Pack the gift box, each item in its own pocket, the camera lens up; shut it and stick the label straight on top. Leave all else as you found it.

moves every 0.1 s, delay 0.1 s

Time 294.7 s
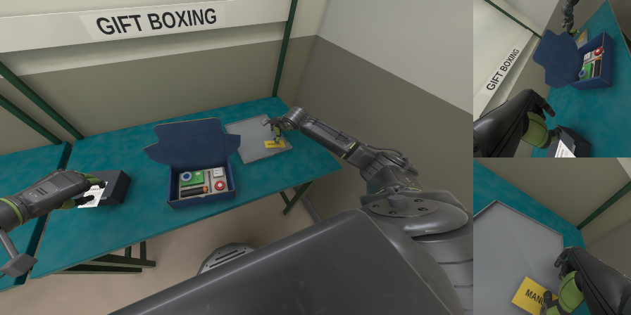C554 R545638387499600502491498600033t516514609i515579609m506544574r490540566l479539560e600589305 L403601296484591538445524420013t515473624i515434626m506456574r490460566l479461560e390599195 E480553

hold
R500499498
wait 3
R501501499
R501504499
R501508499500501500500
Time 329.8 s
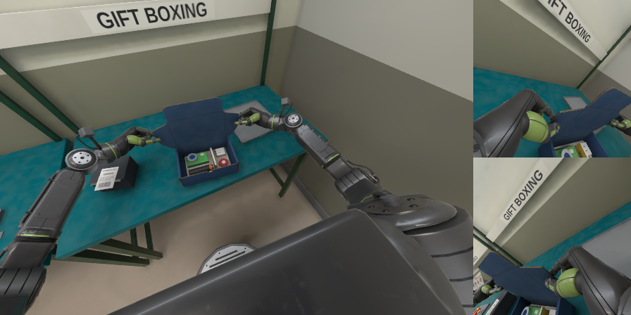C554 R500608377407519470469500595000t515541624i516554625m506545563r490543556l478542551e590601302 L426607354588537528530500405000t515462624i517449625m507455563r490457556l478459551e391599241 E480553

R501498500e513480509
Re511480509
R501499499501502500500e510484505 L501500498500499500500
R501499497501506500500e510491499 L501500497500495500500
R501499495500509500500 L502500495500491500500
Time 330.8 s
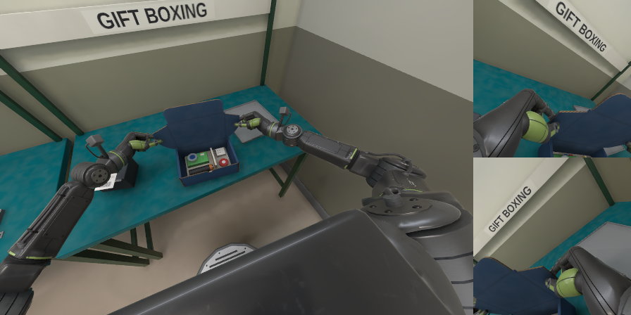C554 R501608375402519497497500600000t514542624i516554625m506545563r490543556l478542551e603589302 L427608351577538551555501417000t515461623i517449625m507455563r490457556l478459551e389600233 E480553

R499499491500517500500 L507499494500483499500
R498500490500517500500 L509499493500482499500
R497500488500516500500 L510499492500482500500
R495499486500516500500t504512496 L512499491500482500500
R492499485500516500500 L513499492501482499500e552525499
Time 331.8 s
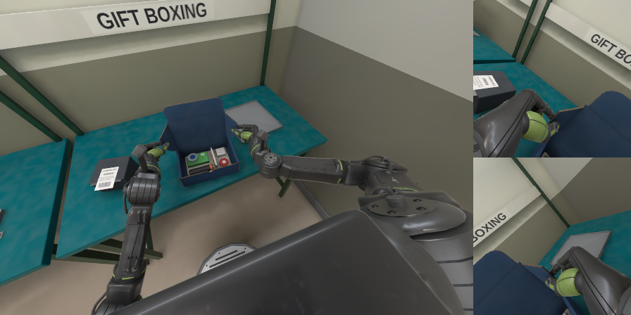C554 R498608365417520551552501585000t516543624i516556626m506545563r490543556l478542551e598593304 L435608346531537588594500467000t515461623i517448626m507455563r490457556l478459551e433627228 E480553

R481500489500508500500 L518499500500488499500e521500511
R482502490500507500500t500513495i503484494 L518499501501491499500e512499510
R484504489500504500500 L516501500501494500500e505499507
R489507487 L513504496500497500500e499500501
R493509486 L511507492e494501496
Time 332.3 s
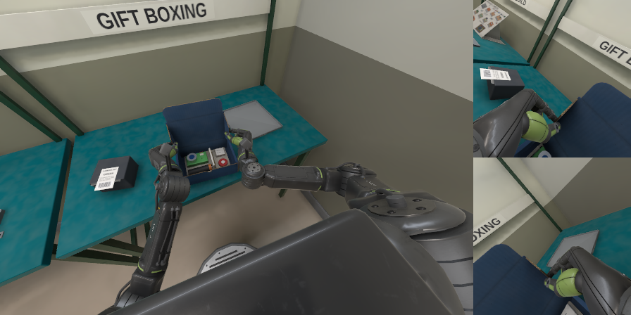C554 R492609361425520563565500576000t516541625i516557626m506545563r490543556l478542551e586602304 L442609345513537592599501485000t516463624i516447626m507455563r490457556l478459551e443628232 E480553

R495511486499498500500 L509509491e488500493
R495513487 L507511491e483499493
R496514488 L506512491e481499493
R497515489 L505513491e480498494
R497516491 L504514492e482498494
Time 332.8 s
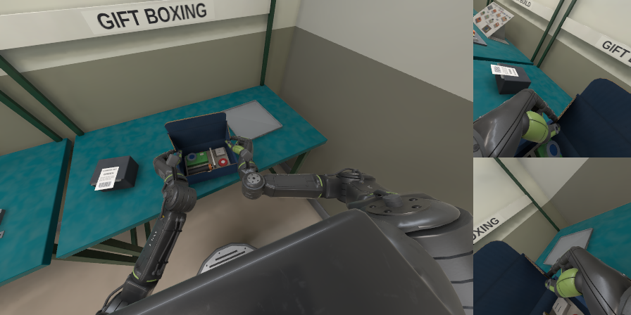C554 R494614355426519564565500576000t513539625i517557626m506545563r490543556l478542551e587605301 L445614340512537592599501486000t514464625i517447626m507455563r490457556l478459551e434627229 E480553

R498517492t505516495i502482493 L502515493e488499492
R499518492 L501516493e494500490
R499516494 L501514494e497500490
R499513495 L501511496t504485495e498500493
R498509496t507516494 L501508498e498500496
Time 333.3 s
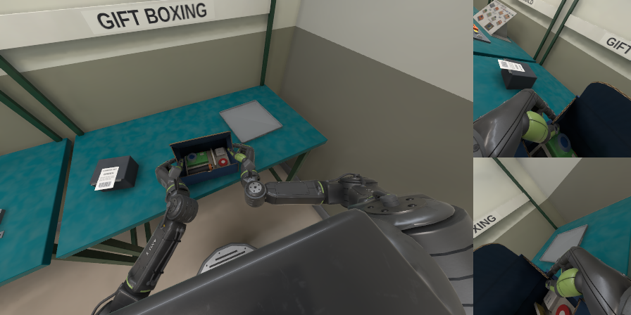C554 R496621352425519564565500576000t512540625i517557626m506545563r490543556l478542551e588606298 L445621336513537592599501486000t513463624i517447626m507455563r490457556l478459551e431627224 E480553

hold
hold
hold
Lt503491497i501511496
Lt500498499i500503499
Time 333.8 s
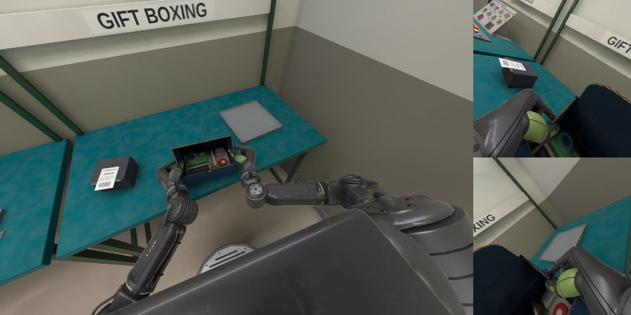C554 R496622352425519564565500576000t513540625i517557626m506545563r490543556l478542551e589606298 L445622336513536592599501486000t514463624i517447626m507455563r490457556l478459551e431627223 E480553

Lt500501500i500498500
Lt500503500i500496500
Lt500506500i499491500m500500501r500501501l500500501
Rt507515495 Lt501506500i499491499m500502504r500502504l500500503
Lt501502500i499492499m500501504r500501503l500501503
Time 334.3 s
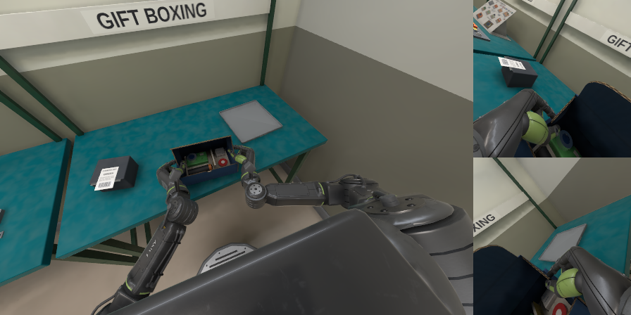C554 R496622352425519563565500576000t513540625i517557626m506545563r490543556l478542551e588606297 L445622336514537592599500485005t514468624i516441626m507455564r490458556l478459551e431627223 E480553

Li499495499m500501507r500501506l501502505
L500499498t500506500i499490499r500501505l500501503
R497502499 L501499492t500506500i499494500m500499504r500500504l500500503
L503498485i500497500m500500502r500500502l500500502
L506497479i500501501m499500502r500500502
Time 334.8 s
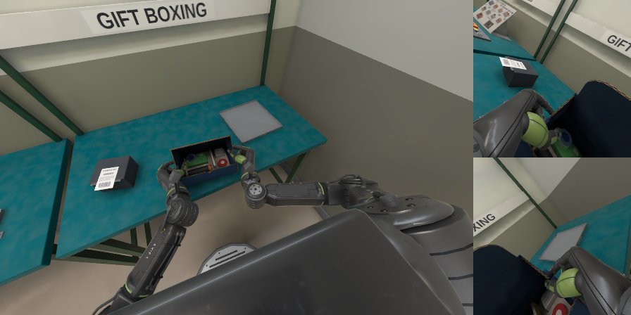C554 R495622351425519563564501576000t515539625i517556626m506545563r490543556l478542551e589606297 L446622334514537592599500485017t514474624i515429625m507456572r490459564l478460557e431627222 E480553

L507496475t500507500i500496501
L504493476500501501500m500500502l501500501e496499483
L500489481499502504500i500496500r500500501e490497489
Rt507516495 L494480489498504510500t501503500m500500501e483495497
L489472495498507514500l500501501e478494505
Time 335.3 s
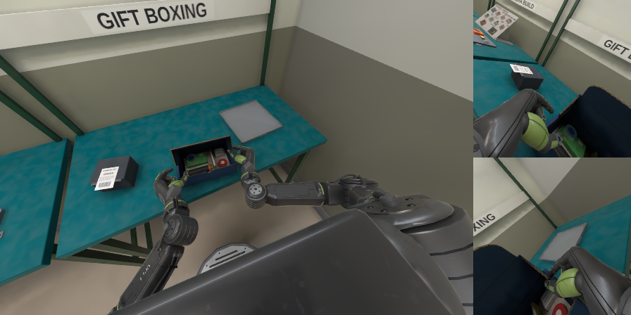C554 R495622352425519563564500576000t515539625i517556626m506545563r490543556l478542551e588606298 L448618322514539591598505482026t514481624i515425626m506456574r490459566l479460559e430627213 E480553

L486469499497508515500e473492510
L485468501496508516500e472490514
L485468504497507516500e473488517
L487469507497508516500e473487520
L488470511497508516500e474485523
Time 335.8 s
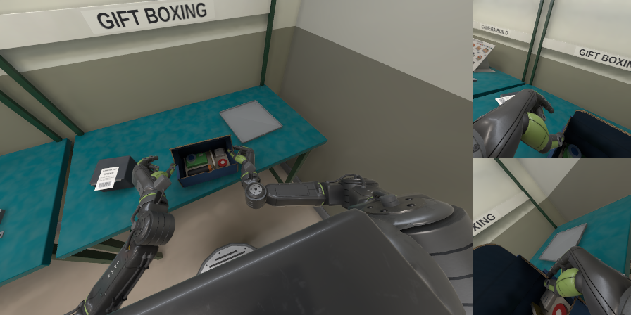C554 R496622351425519563564500576000t516540625i517556626m506545563r490543556l478542551e589606298 L440600323514550586588534466027t515482624i515424625m506456574r490459566l479461560e413621221 E480553

L489471514497508516500e475483526
L491472517497508516500e477481528
L493474519496508516500e480480528
L497476519496507516500e484480528
L503480517497508516500e488482526
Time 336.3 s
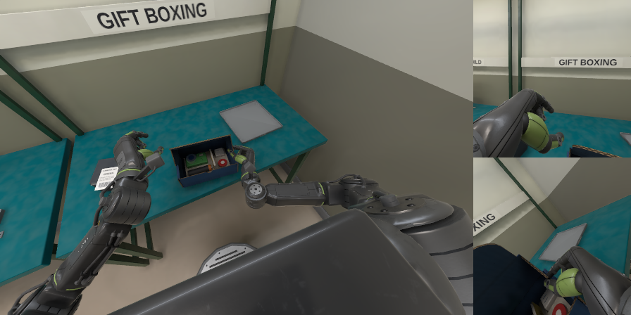C554 R496622351425519563564500576000t516540625i517556626m506545563r490543556l478542551e589606297 L436586333509560580568555451027t515482624i515424625m506456574r490459566l479461560e401611236 E480553

L511485515497508516500e492485525
Rt504516494 L517488512497508516500
L524492510497508516500
L529495508497508516500
L533497506497508516500
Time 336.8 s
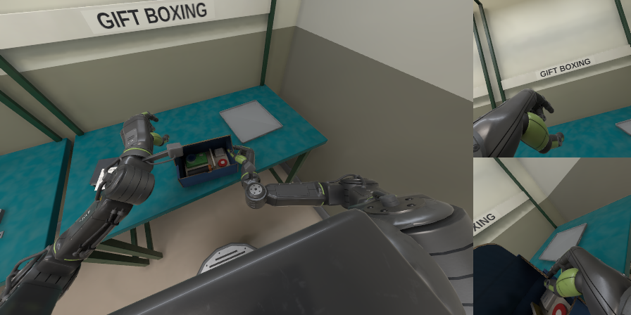C554 R496622351425519563564500576000t516540625i517556626m506545563r490543556l478542551e589606297 L445581339502566575544567440027t515482624i515424625m506456574r490459566l479461560e400605247 E480553

L534499505497507516500e512492527
L535499505497507516500e512490527
L533499504497508514500
L525499503497506511500
L516499501498504507500
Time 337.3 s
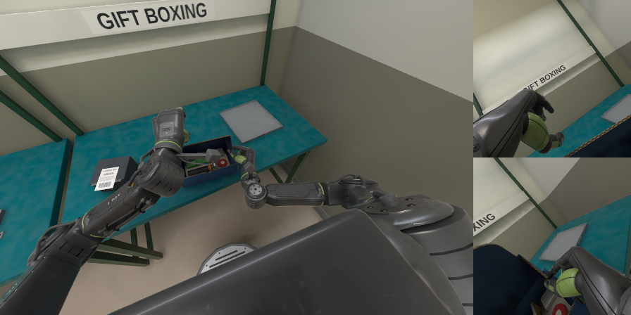C554 R495622351425519563564501577000t516540625i517556626m506545563r490543556l478542551e589606297 L462581342492570571515571432027t515482624i515424625m506456574r490459566l479461560e407601261 E480553

L507499500499502503500
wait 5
L499499498
hold
hold
L500501495
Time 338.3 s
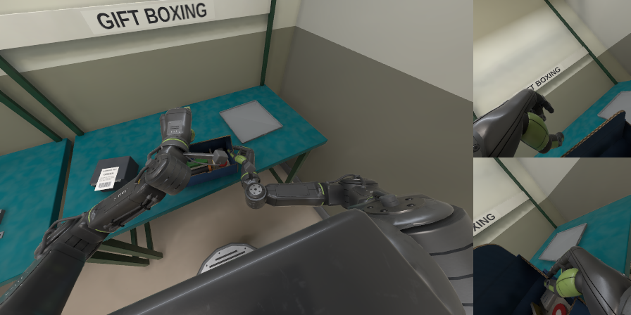C554 R495622351425519563564501577000t516540625i517556626m506545563r490543556l478542551e589606297 L465581343491571570510571430027t515482624i515424625m506456574r490459566l479461560e409600264 E480553

R498502499 L500502491
L500504488500499500500
R498503499 L501507486
L502508486
R498503498 L503509487
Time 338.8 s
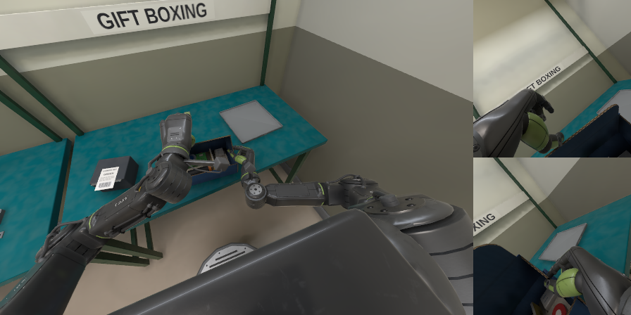C554 R496622351425519563564501577000t516539625i517556626m506545563r490543556l478542551e589606297 L465583338490570570510571430027t515482624i515424625m506456574r490459566l479461560e409602262 E480553

L503510488e500505494
R499502499 L503511489t499502500e499505494
L502512490e500506492
L502513491e500506491
L502514493t499505501e500506490
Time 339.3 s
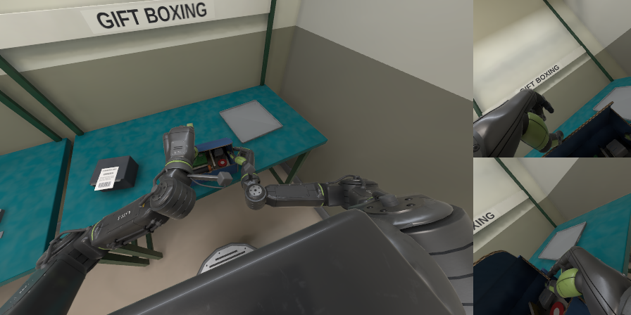C554 R495624351425520563564501577000t514539625i517555626m506545563r490543556l478542551e589607297 L467589332490570570511571430023t516479624i515424625m506456574r490459566l479461560e409606257 E480553

L501515494e499506490
L500516496t499508501e498505490
L500517499t498510501e498505491
Rt508517494 L499517502t498511501e498503492
L498518504t498512501e498502493
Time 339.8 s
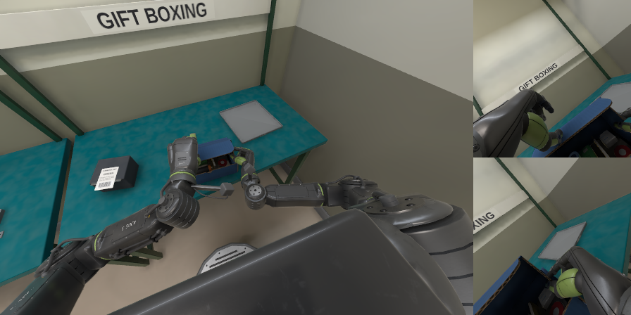C554 R495624351425520563564501577000t513539625i517555626m506545563r490543556l478542551e588607297 L468597331490570570510571430022t515477624i515424625m506456574r490459566l479461560e408608253 E480553

L497516507
L496514508t498512501
L496511507t499511500
L496508505t499510500
L497505503501499500500t500506500
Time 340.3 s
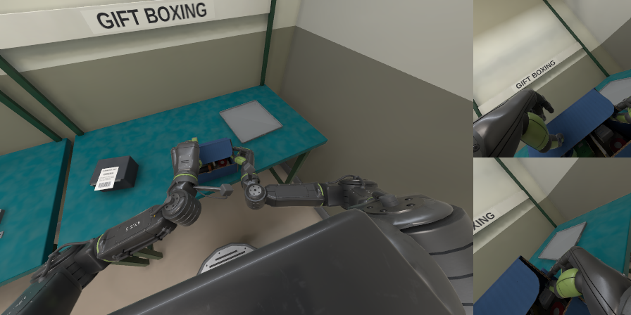C554 R495623351425519563564501577000t514539625i517555626m506545563r490543556l478542551e588607297 L467603334490571570510571430030t514485625i515424625m506456574r490459566l479461560e407609251 E480553

Lt500503500
Lt500501500
L500500500t500498500
Rt506513496i501488496 Lt500497500
Rt502504499i500496499 Lt501496500
Rt500499500i500501500 Lt501495500
Rt500497500i501503500 Lt501494500
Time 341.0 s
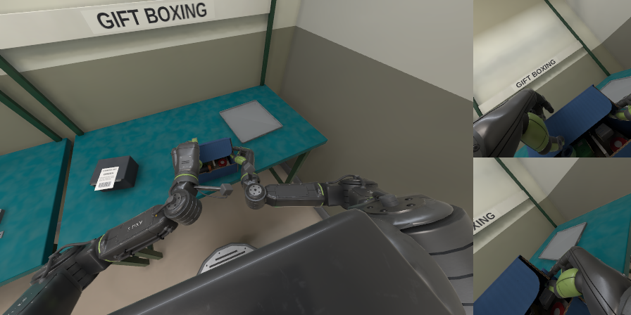C554 R495623351425520563564501577000t515539625i516556626m506545563r490543556l478542551e588607297 L467604334490570570511571430032t514488625i515424625m506456574r490459566l479461560e408609251 E480553

Rt500495500i500505500 Lt502494500
Rt500492499i499507499m500498503r500498504l500498504 Lt502495500
Rt500494499m500498505r500499504l500499503 Lt502496500
Rt500497500i499502500m500499507r500498507l501498506
Ri499499500 Lt501500500
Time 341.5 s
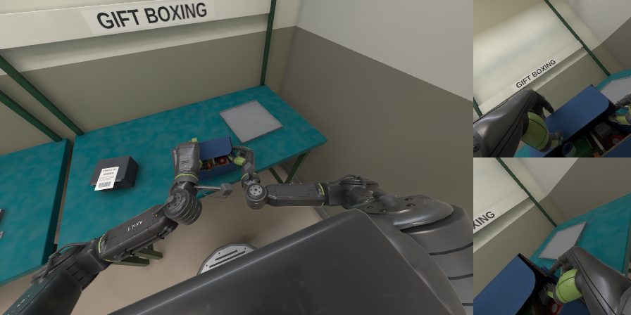C554 R495624351424520562563501577008t515531624i516564625m506543568r490541560l478540554e589606297 L467604335490570570511571431024t515479624i515424625m506456574r490459566l479461560e408609251 E480553

R499499499r500500504l500500503e500507490 Lt501501500
Rm500500502r500500502l500500502e499514479 Lt501502500
Rm500500502r500500502l500500502e499516474 Lt501503500
Rm500500502e497516474
Rm500500502r500500502e496516473 Lt501503500
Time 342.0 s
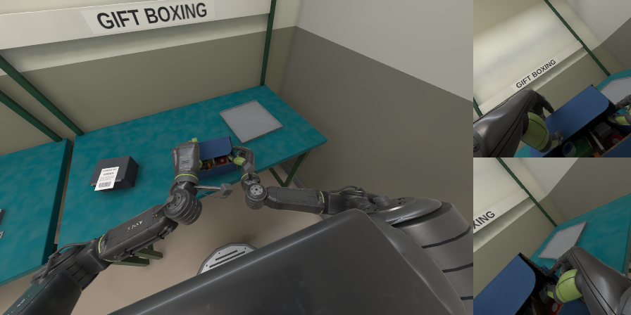C554 R495624351424520562563501577007t515531625i515563625m507543572r490541565l478539559e589611290 L467604335490570570511571431024t515480624i515424625m506456574r490459566l479461560e408609251 E480553

Rm500500502e494515472 Lt501504500
Rt500499500i500501500e492515470
R501499495i500502500e495510475
R503499489e501504484 Lt500503501
R506499483
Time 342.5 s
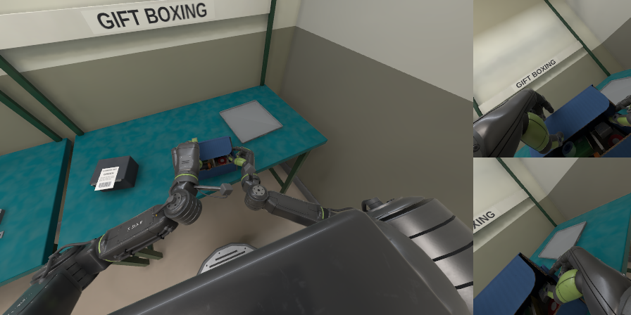C554 R496624350424520562564501577008t515530625i515564625m507543574r490541566l478540559e586619275 L467604335490570571511571431026t516482624i515424625m506456574r490459566l479461560e408609251 E480553

R509499477
R515498481500496501500
R522496491500491501500
R529494503500487500500
R534492512501484500500
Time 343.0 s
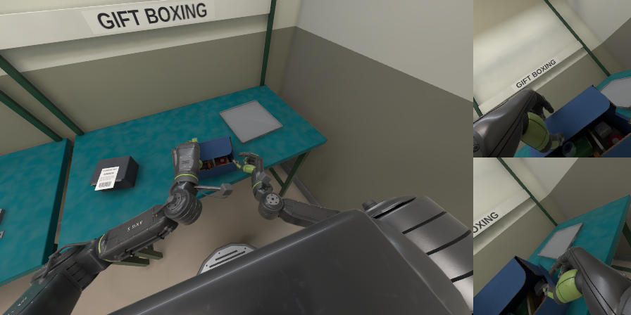C554 R504623342419520555557501582009t515530625i515564625m507543574r490541566l478540559e597613271 L467604335490570571511571431027t516483625i515424625m506456574r490459566l479461560e408609251 E480553

R530491518500482500500 Lt499502500
R521491522500481500500
R510490526500481500500
R500490530500481500500
R493490532501481500500
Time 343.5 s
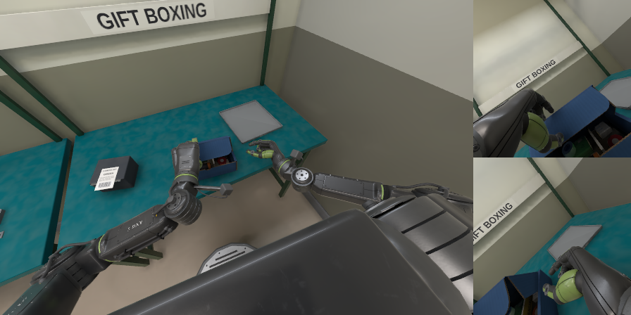C554 R514618352405520524525501597009t515530625i515564625m507543574r490541566l478539559e615589280 L467604335490570570511571431027t515483624i515424625m506456574r490459566l479461560e407609251 E480553

R491491533500481500500 Lt500501500
R491492532499482499500
R490493530499482499500
R488493527499483498500
R486494524499485496500
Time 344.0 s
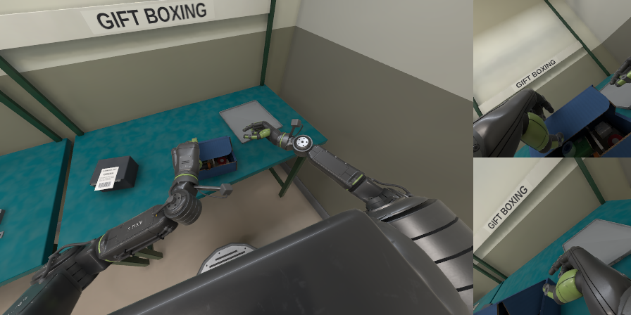C554 R510614369402520491491501600009t515530625i515564625m507543574r490541566l478540559e603602285 L467604335490570570511571431027t515483624i515424625m506456574r490459566l479461560e407609250 E480553

R484496519498487492500
R483497514497489490500
R482499510497492487500
R480501506496494485500 Lt499500500
R480502504496495483500 Lt500499500
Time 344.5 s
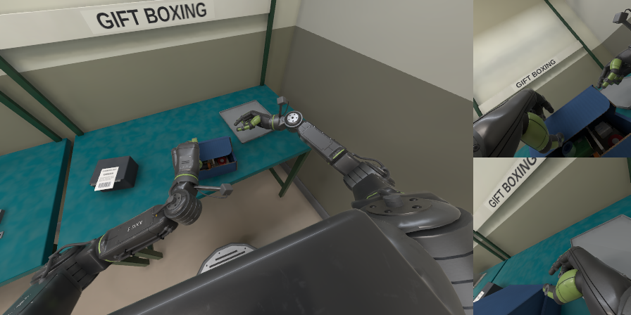C554 R501614377412535469471510595009t515530625i515564625m507543574r490541566l478540559e593598303 L467604334490570570511571431028t515483624i515424625m506456574r490459566l479461560e408609250 E480553

R479503502496496482500
R478504502496497481500
R478504502496497482500
R478504502496496482500
R478504501496496482500
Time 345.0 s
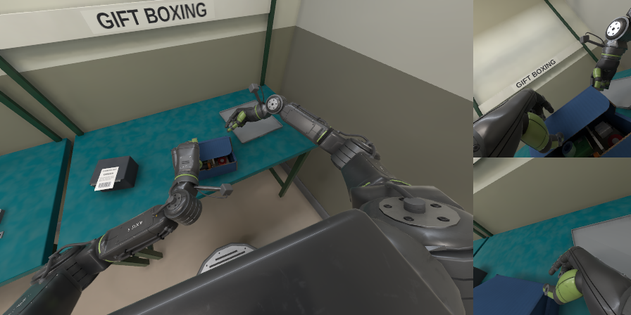C554 R489618379433561458470529591009t515530625i515564625m507543574r490541566l478540559e580587319 L467604334490570570511571431027t515482624i515424625m506456574r490459566l479461560e408609250 E480553

R477504501496496482500
R477504501496496482500
R477504502496496481500
R477505502496497481500
R479506500496497484500
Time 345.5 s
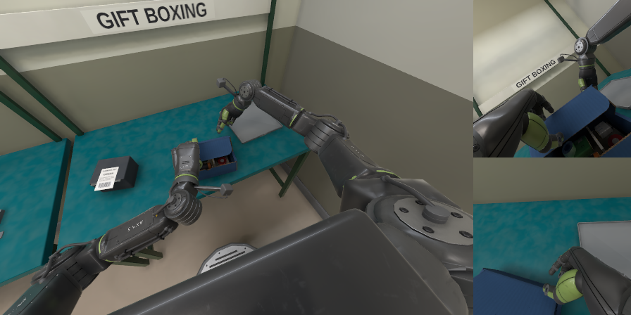C554 R478622380460576449477546586009t515530625i515564625m507543574r490541566l478540559e559579329 L467604334490570570511571431027t515482624i515424625m506456574r490459566l479461560e408609250 E480553

R483509498497497487500
R490514496498498491500
R496518494499499495500 Lt499500500
R501518494
R502513495
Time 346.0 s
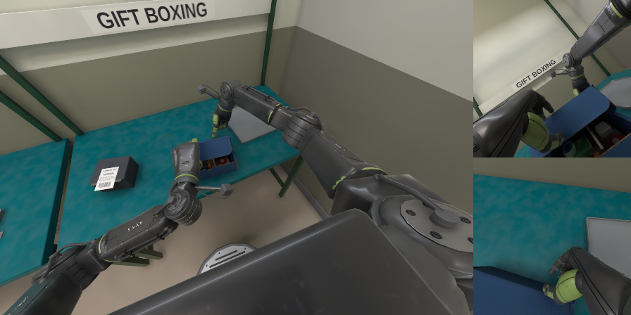C554 R474629378473579445482552583009t515530625i515564625m507543574r490541566l478540559e547577330 L467604334490570570511571431026t515482624i515424625m506456574r490459566l479461560e408609250 E480553

R502507496t500499500
R500503497t500497500
Rt499496500
Rt499495500
Lt499501500
R502499498501502499500t499494501 L499500501
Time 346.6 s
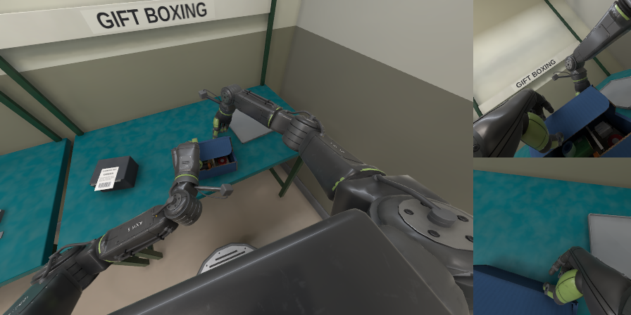C554 R474632377473579445482552583007t516532624i515564625m507543574r490541566l478540559e547579329 L467604334490570570511571431026t515482624i515424625m506456574r490459566l479461560e408609250 E480553

R505500500501504499500 L498502504500501500500
R505500500500504500500t499494501e507498500 L498505507
R503500499 L497506510500501501500t501500501
R501499499500501500500t498495501 L497508509500502501500
L498512506
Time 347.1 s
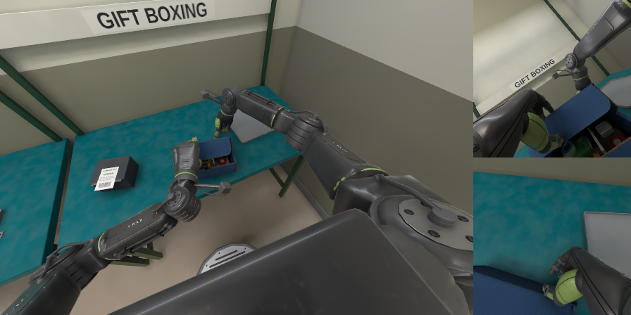C554 R476632378471579447486552584008t516530624i515564625m507543574r490541566l478540559e550578330 L466606338490570570509571430029t513484625i515423625m506456574r490459566l479461560e407608250 E480553

L500513501t502499500
L501514497t502499500e499502495
R500499497 L501514495i500502500
L501514495
L501513498496500499500
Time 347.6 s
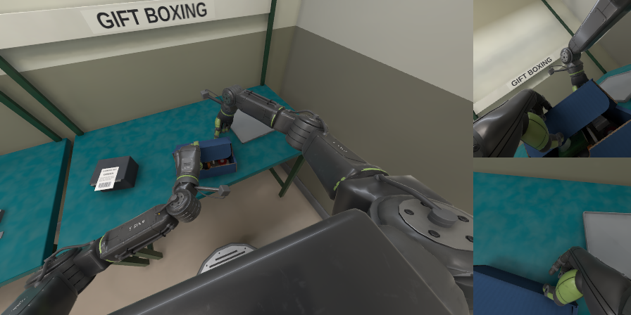C554 R476633378471579447487552584009t515530624i515564625m507543574r490541566l478540559e550578330 L466612338491571570508571430028t514482625i515423625m506456574r490459566l479461560e407609248 E480553

L501512501489500499500
L500510503485500498500t502499499
Rt499495502 L500508503483500498500t502498499i501503500
L500506504482500498500t502496499e502490519
Rt499494502 L500506504482500498500t500493499i501506499
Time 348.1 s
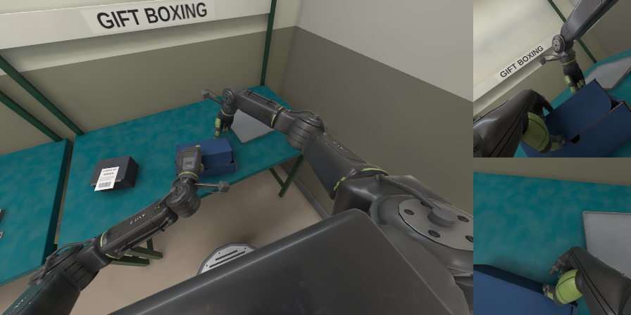C554 R476632378471579447487552585008t515531624i515564625m507543574r490541566l478540559e550578330 L466618338493585553511553416031t516485624i515423625m506457573r490459566l479461560e408607253 E480553

L500508503481500498500t499491499i501509499m500500499r500500498l500499498
Rt499492501 L500511502480500498500m500500498r500500497
L500513501481500499500m500500497l501500497
L500516500484500500500r500500498l501500498
Rt498491500 L500517498488501500500m500500498r500500498
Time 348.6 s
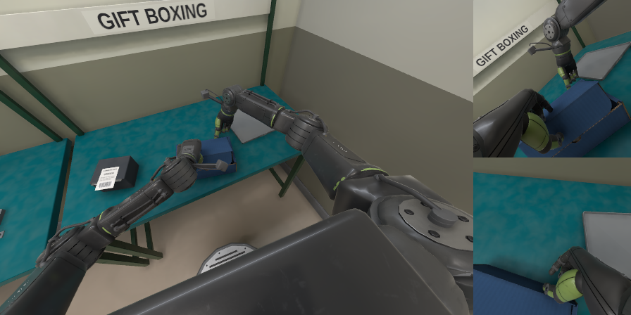C554 R476632379471580447487552585007t515531625i515564625m507543574r490541566l478540559e550578331 L466617339497595530512531406028t515482624i514422624m506457571r490459563l478460557e409604261 E480553

hold
Rt498491500
Rt498491501
Rt499490501
L500516497496500500500t500495499i502509500
Rt499490502 L499515497499501501500t500498500i502506501m500500502r500500502l500500502
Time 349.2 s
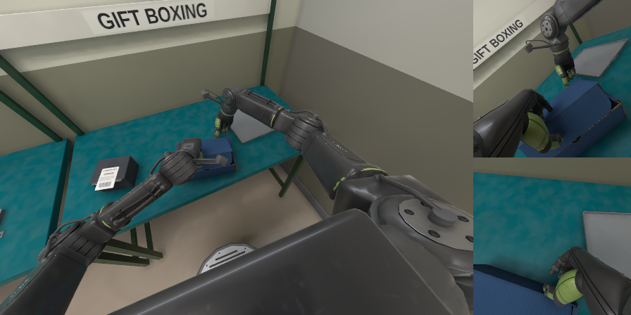C554 R476633379471580447487552585008t515530623i515564625m507543574r490541566l478540559e549578330 L466617339497596526512526404028t515482624i513421624m506457569r490459562l479461556e410603262 E480553

Rt498490502 L499512497503502501500t500501500i502503501m500500504
L499508497508503501500t500502501i502502501m500500505l500500503
Rt498490502 L499505498512504501500r500500502e489504484
L499501498513504502500t499501500r500500502
L499500499510503501500t499495500i501504500
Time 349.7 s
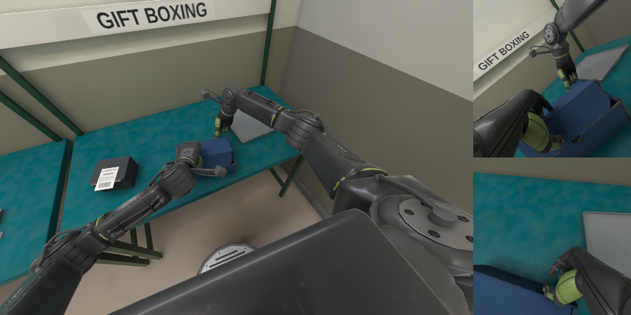C554 R476632378471579447487552584011t514528624i515564625m507543574r490541566l478540559e550578330 L466618338497590543507543410032t516486625i515421625m506457574r490460565l479461559e406605254 E480553

L498502503t500491499i501507499m500500497r500500499l500500498
Rt500493501 L498504505497501500500r500500497
L499505506490500500500m500500497l501500497
Rt501494501 L500504504485500500500t500493499i500501500m500500497r500500497
L500505503483500499500t500495500i500498501m500500497r500500497l500500498
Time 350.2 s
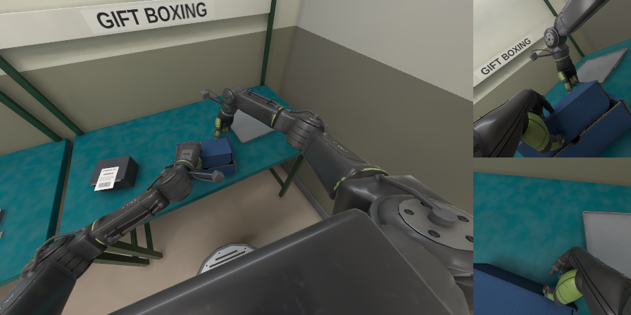C554 R476632378471580447487552585011t513528625i515564625m507543574r490541566l478540559e550578330 L465618340497591542505542409028t515485624i516426624m506457571r490460563l479461557e405604255 E480553

Rt502495501 L500506502483500499500t500496500i500497501r499499498l500499498
L500506502483500500500i500498501l500499499
Rt502495501 L500506501485500500500t500496499m500500501r500500501l500500501
L500504500488500500500i500499500m500500502r500500502e504491513
Rt502496501 L500503500492500500500t500496500i500498500r500500502l500501502
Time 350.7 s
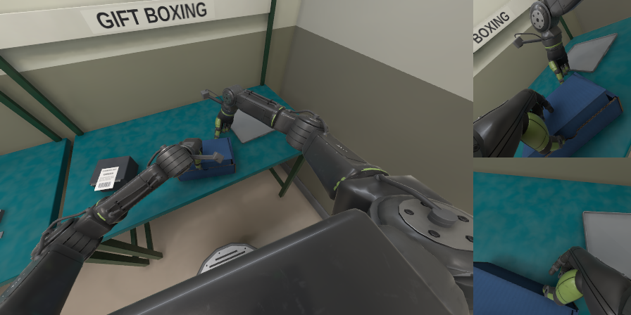C554 R476633378471579447487552584011t514528625i515564625m507543574r490541566l478540559e550578330 L466621339499599512505512401031t515487624i515423625m506457569r490459561l478460555e409599265 E480553

Lm500500502r500500502
Lt500495500i500499500
Rt502497500 Lt500492499i500502500m500500499r500500499l501500500
L500501499t500492499i500503500m500500498l501499498
Rt501497500 L500501497501501500500t500493499l501500499
L500501494503501500500t500496499i500501500m500500501r500500501l500500501
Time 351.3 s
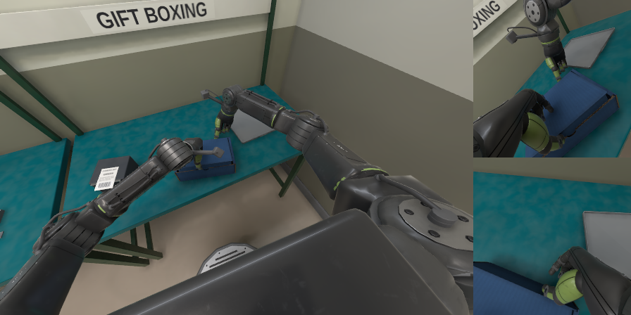C554 R476632378471579447486552584011t516528625i515564625m507543574r490541566l478540559e550578330 L466621339499600508505508400031t515486625i515423625m506457570r490459562l479460556e409598266 E480553

Rt500498500 L500500490506502500500t500499500i500499500m500500504r500501503
L500499486509503500500m500500505r500500504l500500503
L500499484511503500500t499502500r500500502
Rt500499500 L500502486512502500500r500500502
L500506489511502500500t500501500r500500501
